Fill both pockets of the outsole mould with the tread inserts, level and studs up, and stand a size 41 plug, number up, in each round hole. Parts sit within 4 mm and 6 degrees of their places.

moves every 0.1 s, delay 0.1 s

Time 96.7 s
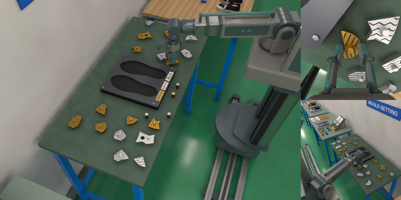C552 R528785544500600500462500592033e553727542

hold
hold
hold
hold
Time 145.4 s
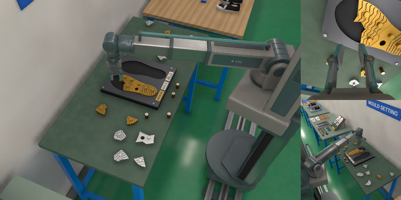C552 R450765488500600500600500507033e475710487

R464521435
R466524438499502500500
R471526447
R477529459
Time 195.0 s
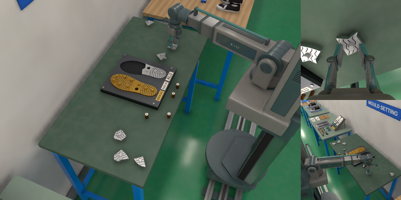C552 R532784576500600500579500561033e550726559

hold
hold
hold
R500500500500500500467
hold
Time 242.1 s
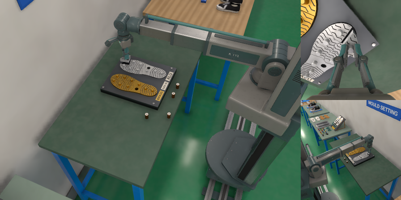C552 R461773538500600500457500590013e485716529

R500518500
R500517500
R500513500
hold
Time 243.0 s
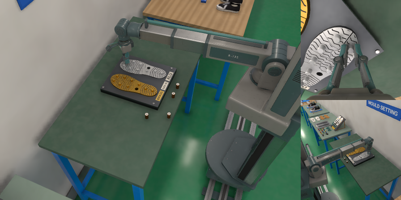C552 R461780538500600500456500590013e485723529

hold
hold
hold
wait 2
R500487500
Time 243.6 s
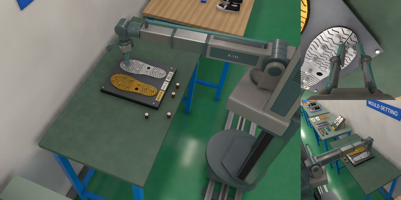C552 R461780538500600500456500590024e485723529

R500475498500500500513
R504464488
R508462474
R515467455
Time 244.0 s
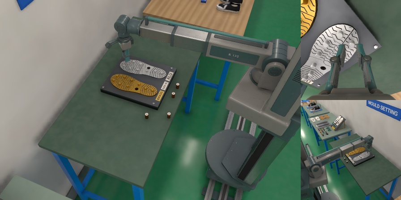C552 R462773536500600500456500590026e485718528

R520475439
R524485426500499500500
R527492418
R528497415
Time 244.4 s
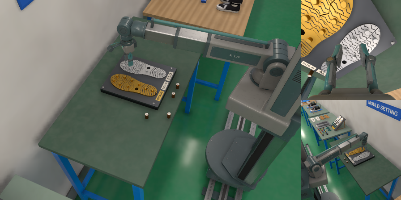C552 R468765517500600500456500590037e491710514

R529499414
R529500414
R529500413500499500500
R528500413
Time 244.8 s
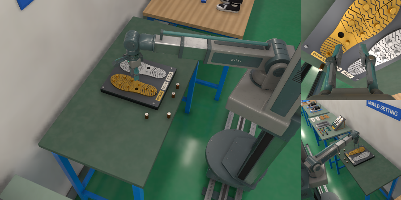C552 R476765490500600501456499590037e500710490

R528500413
R527502416499499500500
R526504420
R523507433
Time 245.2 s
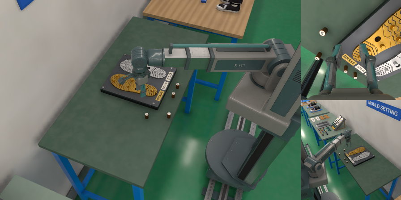C552 R485765463500600501455499589037e509710467

R518510447
R511508467
hold
R502502493
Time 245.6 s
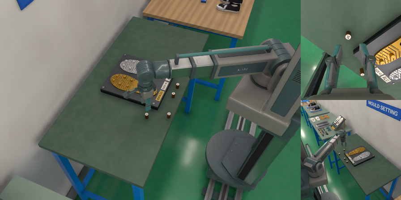C552 R490768447500600501454499589037e515712452

hold
hold
hold
R500515500
R501530500
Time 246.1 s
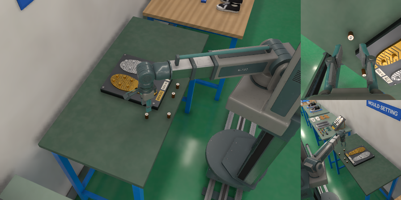C552 R491768446500600500454500589037e515712450

R501541500
R500542500
R500536500
R500528500
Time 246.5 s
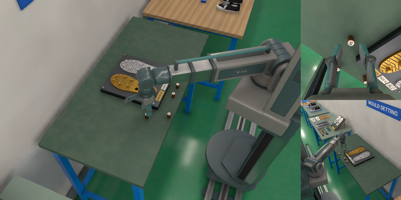C552 R491778446500600500454500589037e515721450

R500517500
hold
hold
hold
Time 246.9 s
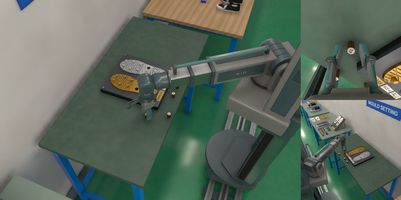C552 R491785446500600500454500589037e515727450

hold
R500500500500500500463
hold
hold
hold
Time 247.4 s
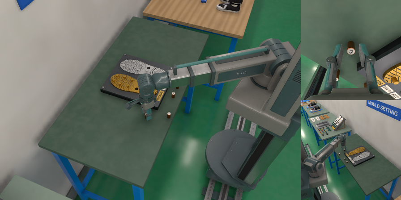C552 R491785446500600500454500589031e515727450

hold
hold
hold
hold
R500486500
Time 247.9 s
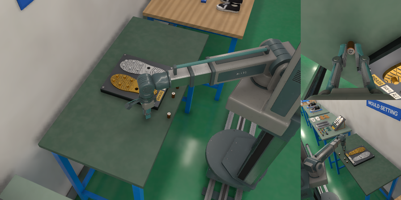C552 R491785446500600500454500589017e515727450

R500472501500501500500
R498461506500508500500
R497459512500517500500
R493463520500530500500
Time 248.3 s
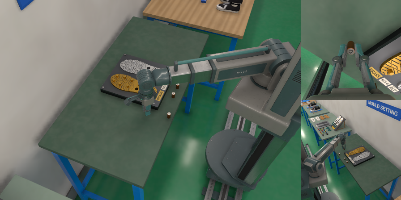C552 R491777446500600500458500591017e515722451

R491469527500540500500
R489478533500549499500
R488487536500554500500
R487493538500557500500
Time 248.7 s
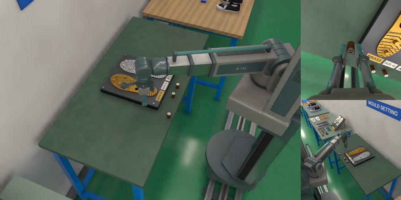C552 R488768455500600500500500600017e513713457

R487497538500558500500
R487499538500558500500
R487500538500558500500
R487501538500558500500
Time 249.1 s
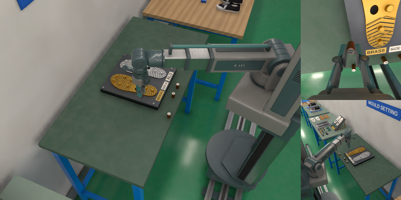C552 R484767467500600499558500581017e509711467

R487502539501558500500
R488504538501557500500
R488507536500554500500
R490510530500546500500
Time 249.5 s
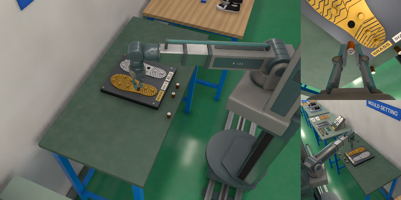C552 R480768479500600500595500532017e505712477

R492511523500536500500
R495509515500523500500
hold
R499502503500505500500
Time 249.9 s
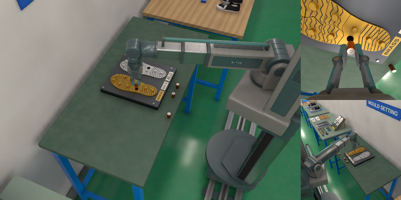C552 R477771486500600499600500495017e502715484

hold
hold
hold
R500507500
R500513500
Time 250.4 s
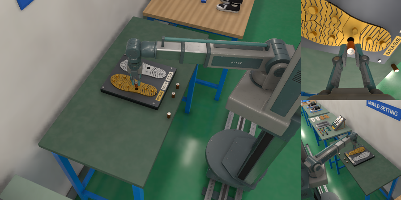C552 R477771486500600499600500492017e502715485

R500518500
R500518500
R500518500
R500517500
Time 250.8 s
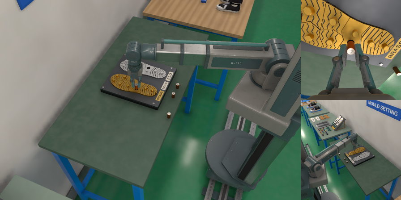C552 R477776486500600499600500492017e502719485

R500513500
hold
hold
hold
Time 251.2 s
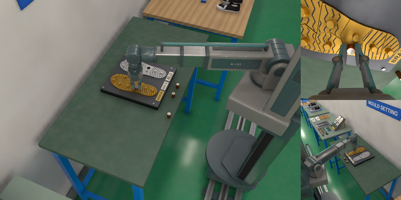C552 R477780486500600499600500492017e502723485

hold
R500500500500500500511
hold
hold
hold
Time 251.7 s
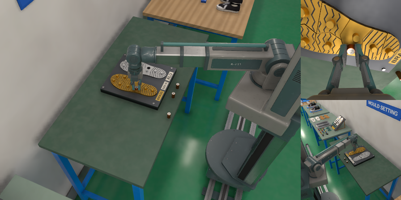C552 R477780486500600499600500492018e502723485

hold
hold
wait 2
R500488500
R501475498500500500509
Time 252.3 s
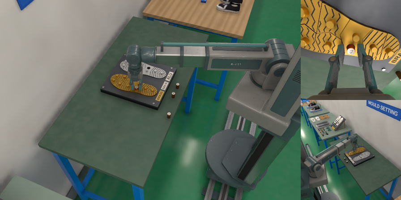C552 R477780486500600499600500492028e502723485

R508464492
R517461484
R529467472
R540475462500499500500
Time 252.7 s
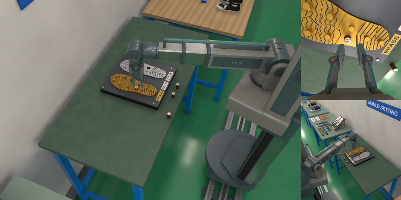C552 R480770484500600499600500492028e504715483

R548485454
R553493450
R555498447500499500500
R556500447
